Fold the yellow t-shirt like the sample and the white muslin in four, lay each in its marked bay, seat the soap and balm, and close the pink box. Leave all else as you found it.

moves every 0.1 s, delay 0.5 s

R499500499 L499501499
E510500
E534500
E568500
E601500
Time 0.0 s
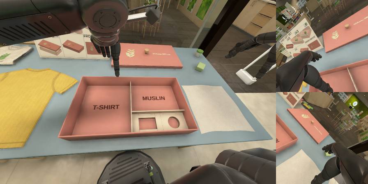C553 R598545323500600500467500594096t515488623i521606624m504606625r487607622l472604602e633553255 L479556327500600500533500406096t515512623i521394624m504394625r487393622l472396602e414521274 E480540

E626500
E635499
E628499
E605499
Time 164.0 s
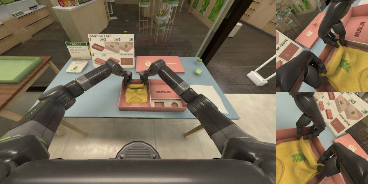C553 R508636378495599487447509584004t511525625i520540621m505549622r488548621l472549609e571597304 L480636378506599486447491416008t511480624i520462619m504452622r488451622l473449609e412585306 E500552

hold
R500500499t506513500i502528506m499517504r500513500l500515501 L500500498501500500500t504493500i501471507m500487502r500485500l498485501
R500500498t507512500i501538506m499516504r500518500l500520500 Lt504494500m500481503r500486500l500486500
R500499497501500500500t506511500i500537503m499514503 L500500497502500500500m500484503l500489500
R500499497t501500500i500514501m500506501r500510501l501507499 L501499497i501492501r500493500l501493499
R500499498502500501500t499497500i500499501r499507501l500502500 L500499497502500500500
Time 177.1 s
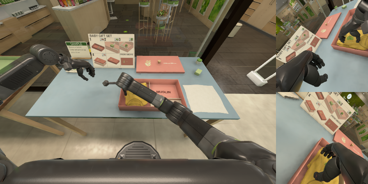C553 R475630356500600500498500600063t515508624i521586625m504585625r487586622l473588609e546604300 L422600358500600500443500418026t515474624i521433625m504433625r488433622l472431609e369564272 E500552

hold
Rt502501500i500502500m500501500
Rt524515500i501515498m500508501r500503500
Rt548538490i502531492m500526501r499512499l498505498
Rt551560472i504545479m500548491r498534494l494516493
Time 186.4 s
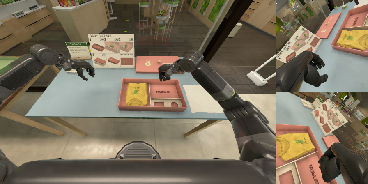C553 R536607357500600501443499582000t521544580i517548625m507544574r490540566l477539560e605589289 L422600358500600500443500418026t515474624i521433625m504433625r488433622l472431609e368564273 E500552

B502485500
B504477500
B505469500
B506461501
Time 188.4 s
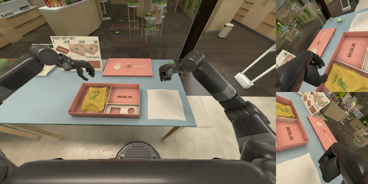C553 R537607357500600501443499582000t521544580i517548625m507544574r490540566l477539560e601589289 L422600358500600500443500418026t515474624i521433625m504433625r488433622l472431609e365564272 E500552

B507458500
B506465501
B504472501
B503480500
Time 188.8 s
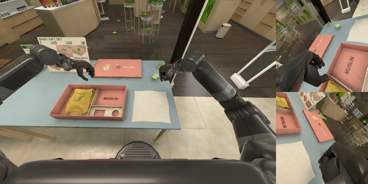C553 R537607357500600501443499582000t521544580i517548625m507544574r490540566l477539560e605589289 L421600358500600500443500418026t515474624i521433625m504433625r488433622l472431609e368564272 E500552

B502488500
hold
hold
hold
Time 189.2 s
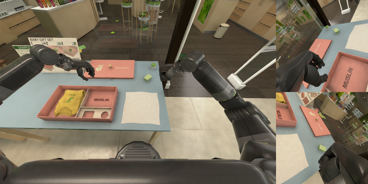C553 R536607357500600501443499582000t521544580i517548625m507544574r490540566l477539560e603589289 L421600358500600500443500418026t515474624i521433625m504433625r488433622l472431609e366564272 E500552

hold
hold
hold
Rt499501505i499506502m499500502
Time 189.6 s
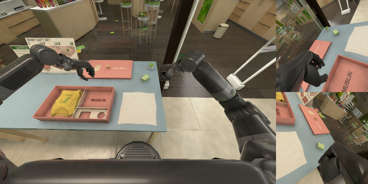C553 R537607357500600501443499582000t521544580i517548625m507544574r490540566l477539560e605589289 L422600358500600500443500418026t515474624i521433625m504433625r488433622l472431609e368564272 E500552

Rt498496523i499523505m499502518r500498509l501499503
Rt496475540i500540503m498516538r499507535l501499521
Rt495451536i502547498m498548545r498533552l497518543
Rt496450518i505534496m499558530r498560542l494553541
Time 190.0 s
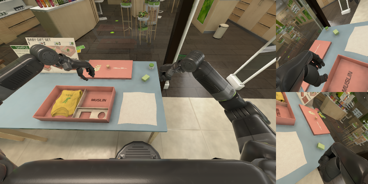C553 R537607357500600501443499582000t521544580i517548625m507544574r490540566l477539560e605589289 L422600358500600500443500418026t515474624i521433625m504433625r488433622l472431609e368564273 E500552

Rt498470503i504520496r499553519l492561519
Rt500488498m500520500l498541499
Rt500496499r500514498l501516494
Rt500497499r500508498l501507496
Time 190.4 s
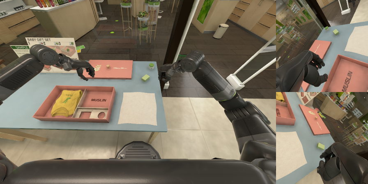C553 R537607357500600501443499582019t518531614i516578629m505552606r489541592l479536575e605589289 L422600358500600500443500418026t515474624i521433625m504433625r488433622l472431609e368564273 E500552

Rr500505499l500505497
Rt500505501i500499500m500498500r500499500l499497501 L501501499t500502500i500498500m500498500r500497500l500497500
R500503500500498500500t500511501i500493500m500493500r500492500l500492504 L508502496500502500500t500503500i500496500m500496500r500496500l500496500
R499506500500495500500t500516501i500490500m500488500r500488500l500489504 L517503491500504500500i500497500
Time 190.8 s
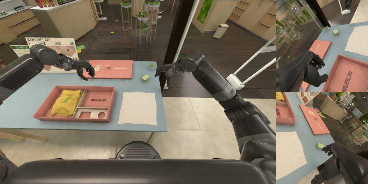C553 R537607357500600501443499582096t515490624i521604625m504605626r488600623l471599605e605589289 L422600358500600500443500418026t515474624i521433625m504433625r488433622l472431609e368564273 E500552

R499509501500493500500t500513500i500491499m500488500r500488500l500488502 L526504487500507500500
R498510501500492500500t500512500i500490500m500488500r500488500l500489501 L530505485500508500500
R498511501500491500500t500513500i500488500m500488500r500488500l500488500 L534507483500509500500
R498512501499490500500t500514500i500488500m500488500r500488500l500490500 L536508482500509500500
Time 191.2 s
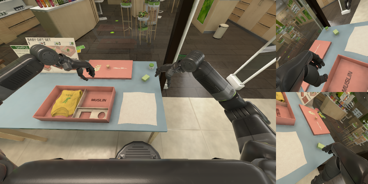C553 R537607357500600501443499582096t515491624i521601626m504605625r488605622l472597606e605589289 L422600358500600500443500418028t515475624i521432625m504432625r488431622l472429609e368564273 E500552

R498513502500490500500t500511500i500489500m500488500r500488500l500495500 L539509480500510500500
R497514502500489500500t500508500i500489500m500488500r500488500l500497500 L542510479500511500500
R497515501500488500500t500503500i500497500m500499500r500495500l500501500 L545512478500512500500
R497516501500488500500t500498500i501499500m500499500l500499500 L546513478500512500500
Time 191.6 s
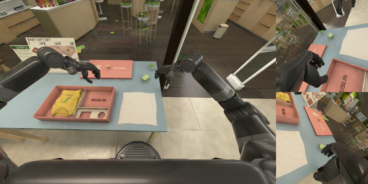C553 R536610358500600501434499575060t515511624i521585626m504587625r488586622l473580609e605590289 L433602352500600500434500425032t515476624i521430625m504429625r488429622l472427609e370566274 E500552

R497516502500488500500t500500499i500498500m500499500r500498500 L548515476500513500500e515510519
R496516502500487500500t501512498i500491499m500494499 L550516475500514500500
R496516501500487500500t500502500i500497500m500497500 L550517475500514500500
R497517501500487500500t500505499i500496499m500498499 L551518474499514499500
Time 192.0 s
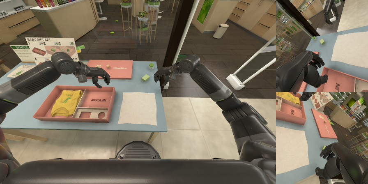C553 R535615359500600500425500566036t515522624i520573626m504574625r488573622l472574609e604590289 L447605345500600500425500434032t515477624i521430625m504429625r488429622l472427609e372568277 E500552

R497518501500487500500t499495501i500503500m500499500 L552519474500514499500
R496517501500487500500 L551521474500514500500
R496517500500488500500 L550522475500514500500
R497516501500488500500 L549524476500513500500
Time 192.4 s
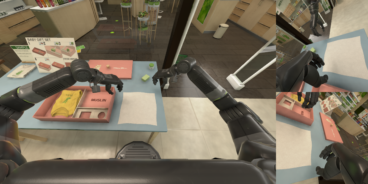C553 R533621359500600500414500550026t516528623i521568625m504571625r488571622l472573609e601592290 L469611335499600501413500450032t515477624i521430625m504429625r488429622l472427609e380574287 E500552

R496516501500489500500 L548524476500513499500
R496516501500489500500 L546525476500513499500
R496515500500490500500 L543524478500512500500
R496514500500490500500 L541524480501512500500e536513511
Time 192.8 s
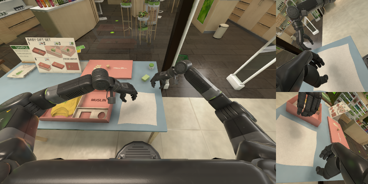C553 R532627360500600500407500536031t515524624i521570625m504570625r488571622l472573609e599593291 L487618326499600500406499466032t515477624i521430625m504429625r488429622l472427609e389580294 E500552

R497513500501491500500 L538523481501511500500
R497512500501491500500 L535523482500510499500
R498511500500492500500 L532520483500509499500
R497510500500494500500 L528518485500508500500
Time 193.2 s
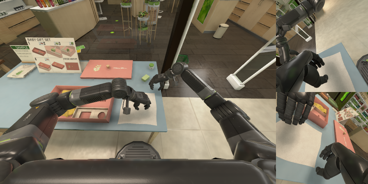C553 R530634360500600500402500520032t515523624i521570625m504570625r488571622l472573609e594595294 L507629316500600500401500485032t515477624i521430625m504429625r488429622l472427609e407590301 E500552

R498507499500496500500 L519512490500505500500
hold
R500501499
hold
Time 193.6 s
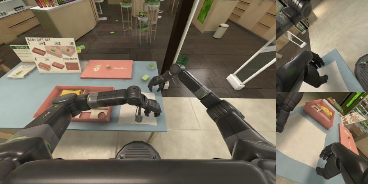C553 R529638360500600500400500509032t515523624i521570625m504570625r488571622l472573609e592596295 L520636310500600500400500498032t515477624i521430625m504429625r488429622l472427609e418594304 E500552

hold
R499504499 L499504498500500499500
R499508499 L498508497
R498512499500499499500 L497512495500500498500
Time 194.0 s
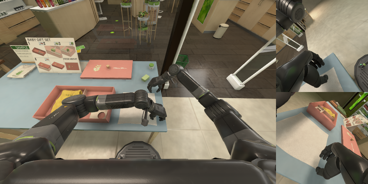C553 R529640360499600500400499504032t515523624i521570625m504570625r488571622l472573609e590596296 L527640306499600500400499504032t515477624i521430625m504429625r488429622l472427609e426597304 E500552

R498512499 L497513495
R497513498 L497514494501499498500
R498513498 L497513494
R498512499500499500500 L497512495500500498500
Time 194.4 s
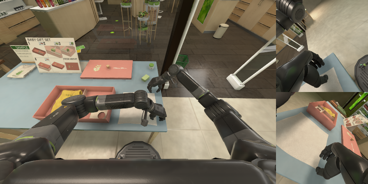C553 R529641360500600500400500504032t515523624i521570625m504570625r488571622l472573609e590596296 L527641306500600500400500504032t515477624i521430625m504429625r488429622l472427609e425597304 E500552

R498509499 L497510496
R499506499 L498507498500500499500
hold
hold
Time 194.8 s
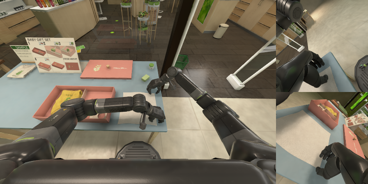C553 R528646360500600500400500503032t515523624i521570625m504570625r488571622l472573609e589598295 L526646304502600500400502503032t515477624i521430625m504429625r488429622l472427609e423600301 E500552

hold
R500502500
R499503500 L499503500
R499504499 L500504500
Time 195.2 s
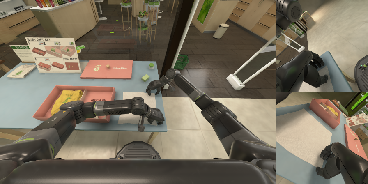C553 R528649360500600500400500502032t515523624i521570625m504570625r488571622l472573609e588599295 L525649303504600500400504503032t515477624i521430625m504429625r488429622l472427609e422602299 E500552

R499504499 L500505499
R500505499 L500505499
R500505500
R500505500 Lt501500501
R500506500
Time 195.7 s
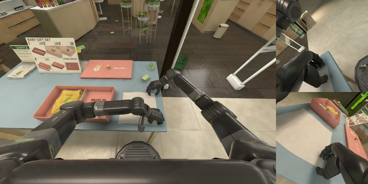C553 R527650360500600500400500502032t515523624i521570625m504570625r488571622l472573609e587599295 L525649303504600500400504503032t515477624i521430625m504429625r488429622l472427609e422602299 E500552

R500505500i500500501m500501501
L499504500
Rt500501500 Lt502499500
hold
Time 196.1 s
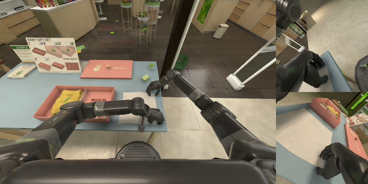C553 R527650360500600500400500502032t515523624i521570625m504570625r488571622l472573609e587599295 L525649304504600501400504503033t514477624i521430625m504429625r488429622l472427609e422602299 E500552

Ri500502500
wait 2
Rt500505500i500496500m500495500r500495500l500495500 Lt501495500i500505500m500505500r500506500l500505500
hold
R501504500t500505500i500496500m500495500r500495500l500495500 Lt500494500i500505500m500505500r500506500l500505500
Rt500506500i500495500m500495500r500495500l500495500 Lt500494500i500505500m500505500r500506499l500505500
Rt500506500m500495500r500495500l500495500 Lt500493500i500505500m500505500r500506500l500505500
Rt500506500i500495500m500495500r500495500l500495500 Lt501493499i500505500m500505500r500506500l500505500
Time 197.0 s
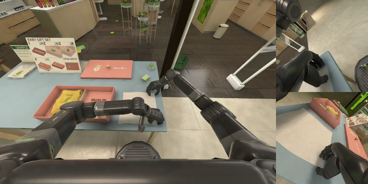C553 R527650360500600500400500502031t515523624i521570625m504570625r488570622l472573609e587599295 L525649304504600501400504503032t515477624i521430625m504429625r488429622l472427609e422602299 E500552

Rt500507499i500495500m500495500r500495500l500495500 Lt501491499i500505500m500505500r500505500l500505500
R499505499t500508499i500495500m500495500r500495500l500495500 L500504500t501492499i500505500m500505500r500506500l500505500
Rt500509499i500495500m500495500r500495500l500494500 Li500505500m500505500r500506500l501505500
R500504499i500495500m500495500r500495500l500494500 Lt500494500i500506500m500505500r500506500l501505500
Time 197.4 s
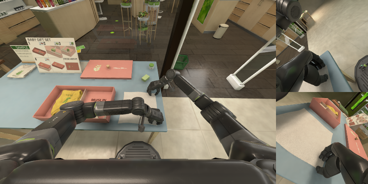C553 R528650360500600500400500502021t515527625i521563625m504562625r488562622l472565609e587599295 L525649303504600500400504503021t514474625i521438625m504437625r488439622l472435609e422602299 E500552

Rt499506500i500495500m500495500r500495500l501494500 Lt500494500i500506500m500505500r500506500l500505500
R501505499t499505500i500494500m500495500r500495500l501494500 Lt500494500i500506499m500505500r500505500l500504500
Rt499506500i500494500m500495500r500494500l501495500 Lt501492499i500506498m500505499l500505500
Rt499507499i500493498m500494499 Lt501492500m500505500l500505500
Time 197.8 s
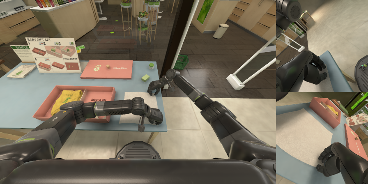C553 R527650360500600500400500502011t515532625i521558625m504557625r488557622l472559609e587599295 L525649304504600500400504503010t515467625i521443626m504443625r488445622l472441609e422602299 E500552

Rt500510497m500497498 Lt501492499
Rt501523491i499488495m500493496 L500505499t501491499
R502505499t503534485i498483493m501490495 Lt501489496m500502498
Rt503537483i497481492m501489495 L500504499t503477491i499509497m500505497
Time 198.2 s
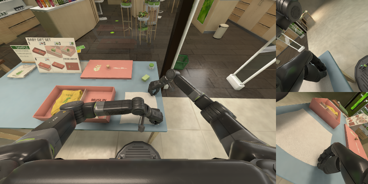C553 R527650360500600500400500502001t516537625i521553626m504551626r488550622l473551610e587599295 L525649304504600500400504503000t514463625i521451625m504450625r488452622l472447609e422602299 E500552

Lt504465484i498517492m501509495
Lt505465484i498519491m501510495
Rt503537483i497481491m503489495 L500503500
L500504499
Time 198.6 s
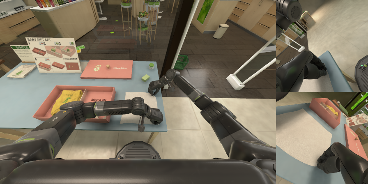C553 R527650360500600500400500502000t516536626i522550626m503551626r488547622l473549609e587599295 L525649303504600500400504503000t514461626i521451625m504452626r488453622l472451609e422602299 E500552

Li498520491
Ri497479490
L499505499
R500505500
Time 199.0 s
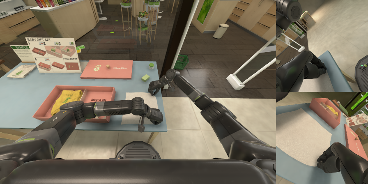C553 R527650360500600500400500502000t516537626i522551626m502550626r488547622l473549609e587599295 L525649303504600501400504503000t515455625i521449626m506452626r488453622l472451609e422602299 E500552

L499504499
hold
Rt503537482
hold
hold
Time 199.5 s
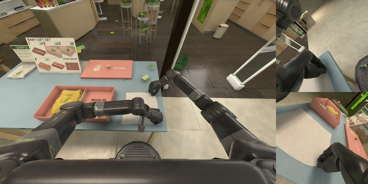C553 R527650360500600500400500502000t516538626i522552626m503549626r488547622l473549609e587599295 L525650304504600501400504503000t515455625i522449626m506453625r488453622l472451609e422602299 E500552

hold
hold
hold
hold
hold
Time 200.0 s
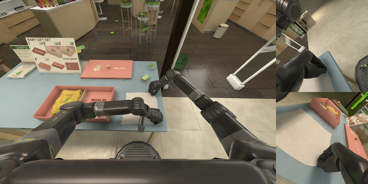C553 R527650360500600500400500502000t516538626i523552626m503548626r488547622l473549609e587599295 L525650304504600501400504503000t515455625i522449626m506453625r488453622l472451609e422602299 E500552

hold
hold
hold
R501504500
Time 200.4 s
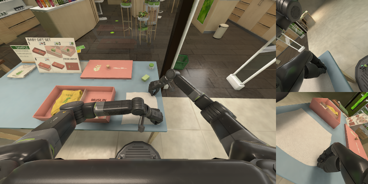C553 R527650360500600500400500502000t516538626i523552626m503548626r488547622l473549609e587599295 L525650304504600501400504503000t515455625i522449626m506453625r488453622l472451609e422602299 E500552

hold
L500503499499499501500
L501500500499499502500
L502497500499500503500
L503494501499500503500
L503494501500500503500
hold
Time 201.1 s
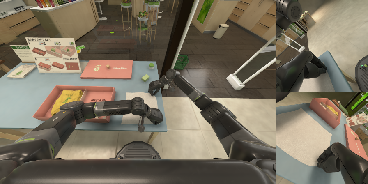C553 R527650360500600500400500502000t515538626i523552626m503548626r488547622l473549609e587599295 L525649304504600501400504503000t515455625i522449626m506453625r488453622l472451609e422602299 E500552

hold
L499501500t500502500i499500500m498497500r500496500l500496500
hold
Lm498498499
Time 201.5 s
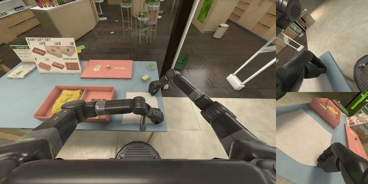C553 R527650360500600500400500502000t515538626i523552626m503548625r488547622l473549609e587599295 L526648303501600499400501502000t515455625i522449626m506452626r488453622l472451609e424601300 E500552

Lt500498498i500502499
hold
L500501500t501498499i500501499r500499500l500499500
L501501500t501505501i500493501m500493501r499493500l499493501
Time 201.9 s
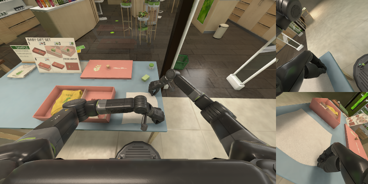C553 R527650360500600500400500502000t515538626i523552626m503548625r488547622l473549609e587599295 L526647304499600500400499502000t515457625i521448626m505451626r488451622l472449609e425601301 E500552

L502501501t501515500i500487501m500488501r500488500l499487501
L502500501t501516500i501483500m500486500r500486500l501483500
L502500502t500514500i500488499m500489500r501491499
L503500502m500491500r500491500l501493499
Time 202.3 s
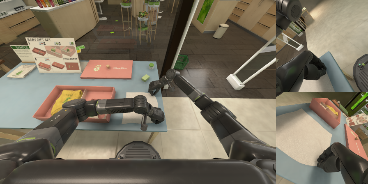C553 R527650360500600500400500502000t515538626i523552626m503548625r488547622l473549609e587599295 L526647304499600500400500502000t514458624i521448626m504450625r488449622l472447609e425601301 E500552

L503500502
L503499501
L503500501r500499500
L502500501
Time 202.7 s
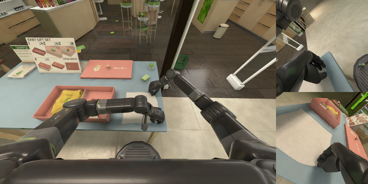C553 R527650360500600500400500502000t515538626i523552626m503548625r488547622l473549609e587599295 L526647304499600500400499502017t515469624i522436626m504439626r487438622l471434610e425601301 E500552

L501500501
hold
hold
hold
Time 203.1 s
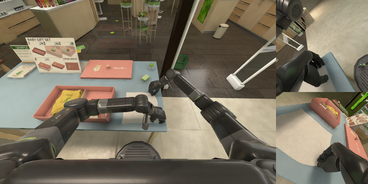C553 R527650360500600500400500502000t515538626i523552626m503548625r488547622l473549609e587599295 L528647305499600500400499502032t515477625i521430625m504430626r487429622l472427609e426600302 E500552

L500502500
hold
L500504501
L500506503
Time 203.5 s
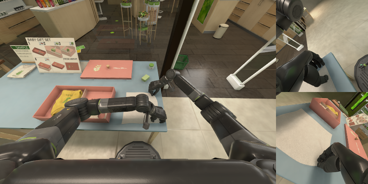C553 R527650360500600500400500502000t515538626i523552626m503548625r488547622l473549609e587599295 L528646305499600500400499502032t515477625i521430625m504430626r487429622l472427609e427600302 E500552

L500508504500499501500
L500508504
L500506502
hold
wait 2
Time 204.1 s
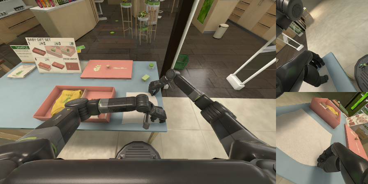C553 R527650360500600500400500502000t515538626i523552626m503548625r488547622l473549609e587599295 L528648306499600500400499502032t515477625i521430625m504430626r487429622l472427609e427601302 E500552

L500501500
L499503500
L499505500
L499506500
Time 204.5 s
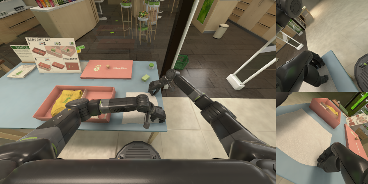C553 R527650360500600500400500502000t515538626i523552626m503548625r488547622l473549609e587599295 L528649307499600500400499502032t515477625i521430625m504430626r487429622l472427609e428601302 E500552

L499506500
L499506500i499499500
Lt500499499i499498500
L499505500m500499500
hold
Lm500498501
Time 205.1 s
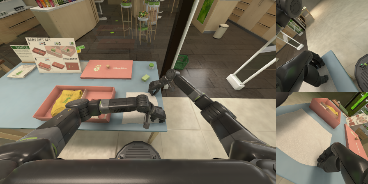C553 R527650360500600500400500502000t515538626i523552626m503548625r488547622l473549609e587599295 L529650307499600500400499502032t515477625i521431625m504430625r487429622l472427609e428601302 E500552

hold
Li500497501
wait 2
Lt500497501i500502501m500503501r500505500l500505500
Li500504500m500504500
Lt500496500i500505500m500505500r500506500l500505500
Lt500494500i500506500m500505500r500506500l500505500
Lm500505500r500506500l500505500
Lt500495500i500505500m500505500r500506500l500505500
Lt500494500i500506500m500505500r500506500l500505500
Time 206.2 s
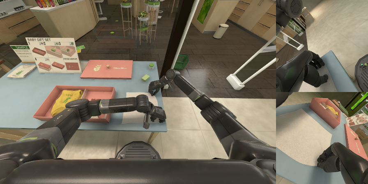C553 R527650360500600500400500502000t515538626i523552626m503548625r488547622l473549609e587599295 L529649307500600500400500502029t515475624i521431626m504431625r487432622l472430609e428601302 E500552

Lt500494500i500506500m500505500r500506500l500505500
Lt500494500i500506500m500505500r500506500l500505500
L499505500t500493499i500506500m500505500r500506500l501505500
Lt500492499i500506500m500505500r500506500l501505500
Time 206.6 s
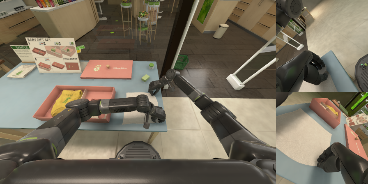C553 R527650360500600500400500502000t515538626i523552626m503548625r488547622l473549609e587599295 L529649307499600500400499502017t515470625i521438626m504438625r487440622l472437609e428601302 E500552

L499504500t500493499i500507499m500505500r500506499l500505500
Lt500494500i500507498m500505500l500505500
L498505500t500497499m500506499l500504500
Lt500493498m500502499
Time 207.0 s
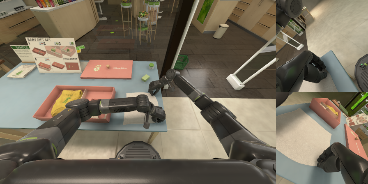C553 R527650360500600500400500502000t515538626i523552626m503548625r488547622l473549609e587599295 L529649307499600500400499501007t515466625i521444626m504444625r487447622l472443609e428601302 E500552

Lt502481493i499512496m501505497
Lt503470487i498517493m501507496
Lt504466483i498520491m501509495
Lt504467484
